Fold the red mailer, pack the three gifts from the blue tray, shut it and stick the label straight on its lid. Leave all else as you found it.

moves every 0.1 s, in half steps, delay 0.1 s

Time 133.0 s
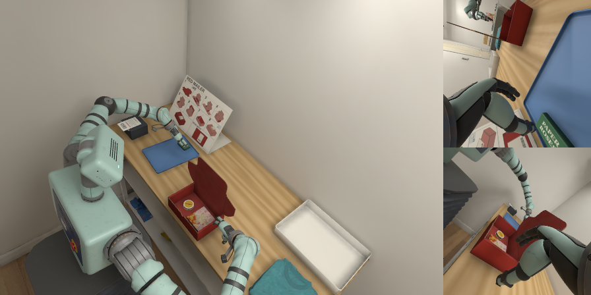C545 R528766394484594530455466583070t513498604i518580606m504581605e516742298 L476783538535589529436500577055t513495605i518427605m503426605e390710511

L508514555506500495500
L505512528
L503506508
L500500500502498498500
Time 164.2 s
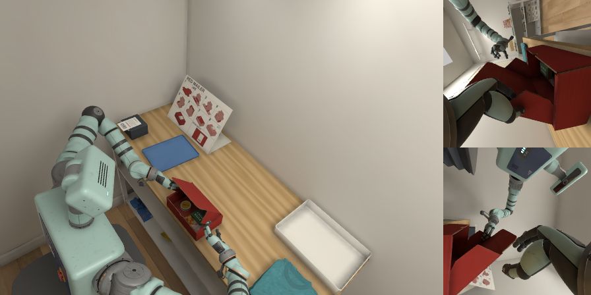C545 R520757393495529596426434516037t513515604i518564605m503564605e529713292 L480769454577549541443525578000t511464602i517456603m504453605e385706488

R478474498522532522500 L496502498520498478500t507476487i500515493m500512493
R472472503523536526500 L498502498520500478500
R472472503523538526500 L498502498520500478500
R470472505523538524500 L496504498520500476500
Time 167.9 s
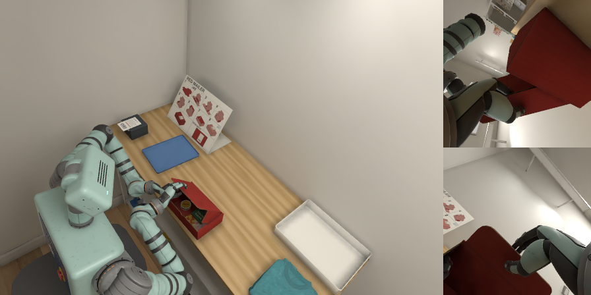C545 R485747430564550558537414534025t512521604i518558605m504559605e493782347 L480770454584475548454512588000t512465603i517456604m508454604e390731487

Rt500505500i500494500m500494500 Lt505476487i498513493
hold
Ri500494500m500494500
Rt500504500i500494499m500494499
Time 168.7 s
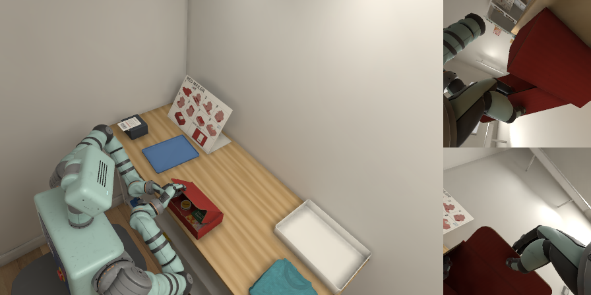C545 R485747430564550558537414534009t512527604i518548606m504548606e493782347 L480770454584475548454512588000t513465603i520457604m508454604e390731487

Rt500504500i500495500m500495500
Rt500504500
Rt501505498i500495498m500498498
Rt502517493i499488494m500494496
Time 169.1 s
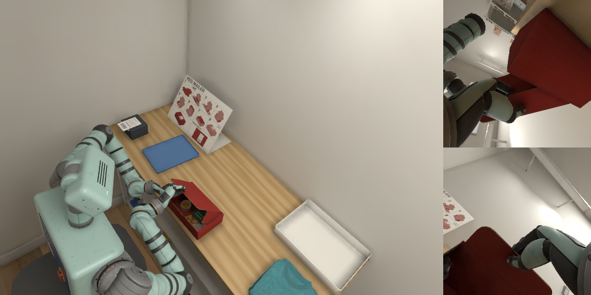C545 R485747430564550558537414534001t512530605i518544606m503543606e493782348 L480770454584475548454512588000t513465603i520457604m508454604e390731487

Rt504527486i498481490m501491494 Lt506475486m496513492
Rt504530484i497480489m501490494
hold
Rt504528485 Lt503487494i498507497m497507496
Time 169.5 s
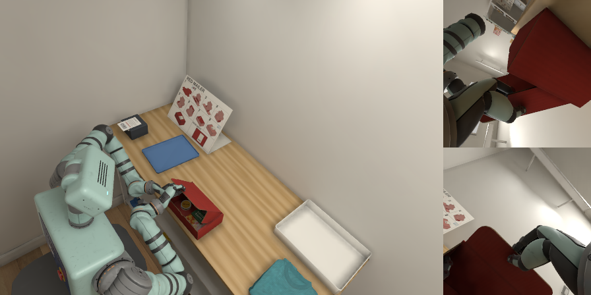C545 R486747430564550558537414534000t513533604i518542605m506543605e493782347 L480770454584475548454512588000t514465603i520457604m507454604e390731487

Lt499500500i500501500m501500500
Lt500501500i500499500m501499500
Lt500501500i500498500m501499500
Lt501501500i500498500m501498500
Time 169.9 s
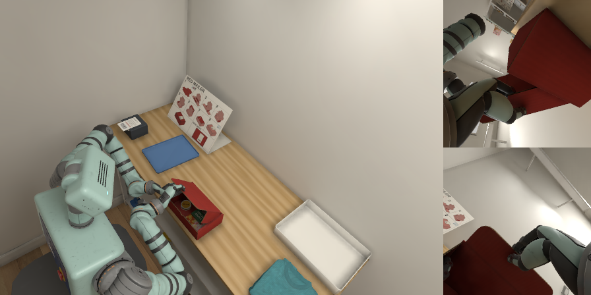C545 R486747430564550558537414534000t513533604i518542605m506543605e492782348 L480770454584475548454512588001t513467603i520455604m508453604e390731487

Lt501503500i500497500m501497500
Lt500511501i500490501m499490501
Lt500517501i499484501m498486501
Lt499520501i499480501m498484501
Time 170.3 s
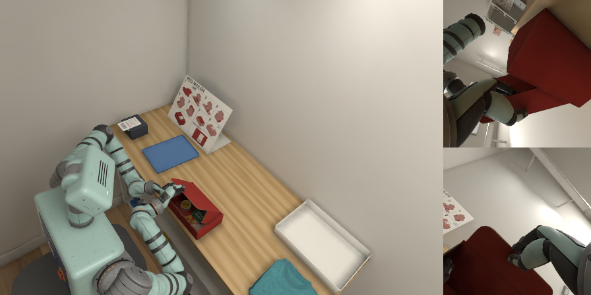C545 R486747430564550558537414534000t513533604i518542605m506543605e492782348 L480770454584475548454512588013t513473604i520449605m508446605e390731487

Lt500520500i498480500m497482500
Lt500517500i498482500m497482500
Lm497488500
Lt500506500
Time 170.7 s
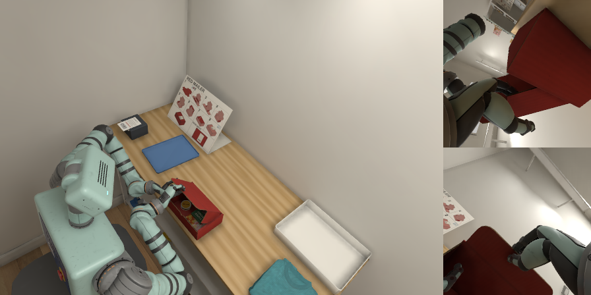C545 R486747430564550558537414534000t513533604i518542605m506543605e492782348 L480770454584475548454512588058t513496604i518425605m505425606e390731487

hold
hold
Rt504528485m498489494
hold
L500498498
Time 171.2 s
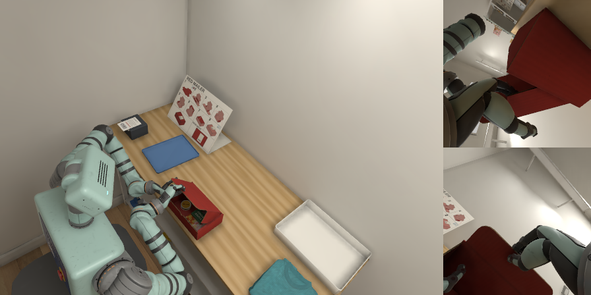C545 R486747430564550558537414534000t513533604i518542605m505543605e492782348 L480770454584475548454512588065t513500604i518422605m504422606e390731487

L500502496
Rt505528485m501490495 L498506496
L493510495
L487514491
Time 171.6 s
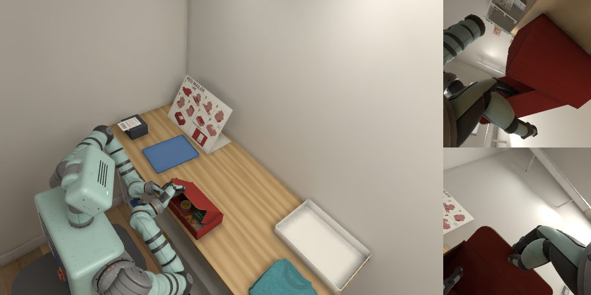C545 R485747430564550558537414534000t513533604i518542605m503543605e492782348 L479772454584474548454512588065t513500604i518422605m504422606e390732487

L475514489
L462512484
L454510485
L451508489
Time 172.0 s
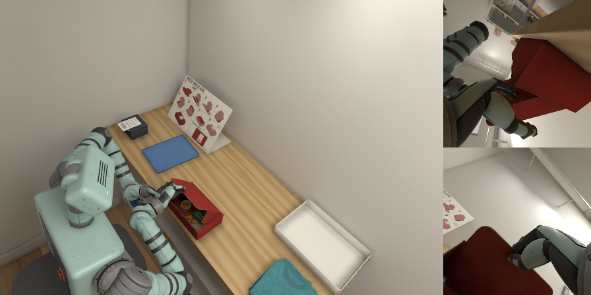C545 R485747430564550558537414534000t513533604i518542605m503543605e492782348 L473775451584475548454513588065t513500604i518422605m504422606e388735486

L448504499e470492503
L448496517e464480504
L455490531498500502500e458470504
L466486542495500509500e458458504
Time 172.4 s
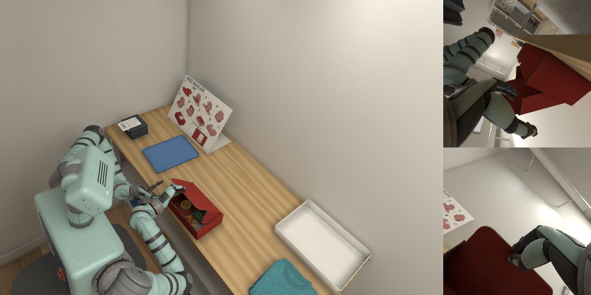C545 R485747430564550558537414534000t513533604i518542605m503543605e492782348 L462776454584475548454512588065t513500604i518422605m504422606e380733487

L487484550488498519500e466446504
L511480551481498528500e476436502
L531478551475496535500e490430501
L545482548474496541500e496438498
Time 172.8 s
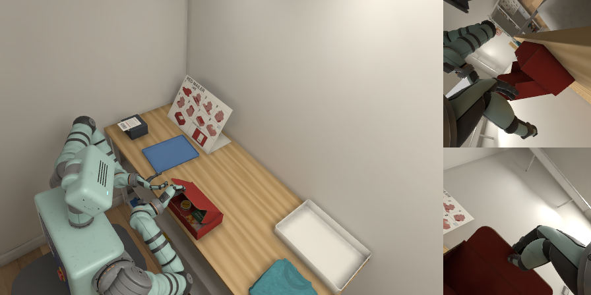C545 R485747430564550558537414534000t513533604i518542605m503543605e493782348 L461773465586495550451514586065t513500604i518422605m504422606e372721488

L554488539472496541500e510448499
L561494530472496541500e530456501
L567496521472496543500e546458501
L570498517472496543500e554462500
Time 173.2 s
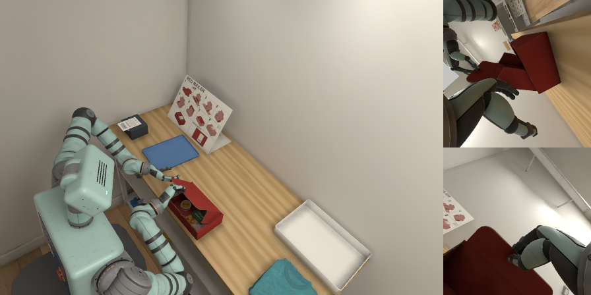C545 R485747430564550558537414534000t513533604i518542605m503543605e493781347 L473773474581532550444516581065t513500604i518422605m503422606e375709488

Re506494499 L572500515472498541500e564470497
L572500517472498541500
L572502513472496543500
L569508507472496543500
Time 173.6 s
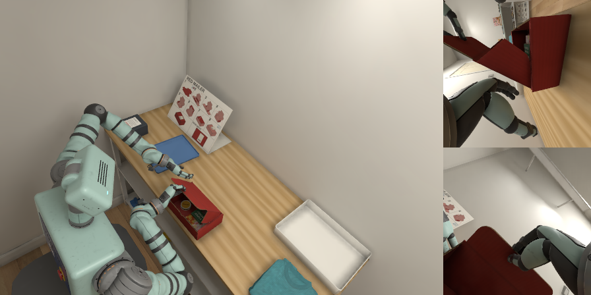C545 R486747430564550558537414534000t513533604i518542605m503543605e493781348 L489775478564565540438514577065t513500604i518422605m503422606e388703487

L564510495472496543500
L554518480472496543500
L550522463472496541500
L547524453472496541500
